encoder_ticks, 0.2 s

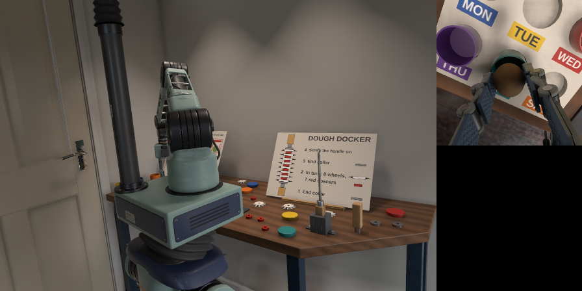R joints -59 58 10 68 -11 54 21, 302 566 89, 1 1 -100, 76 -64 0, 40. Torso joints 391. Base. Camera -416 -619 472, 65 74 -17, 74 -67 -8
1378,2713,2164,2823,1923,2661,2285,40,391,0,0,2048

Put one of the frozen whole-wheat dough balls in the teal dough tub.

1378,2718,2163,2824,1922,2654,2285,40,391,0,0,2048
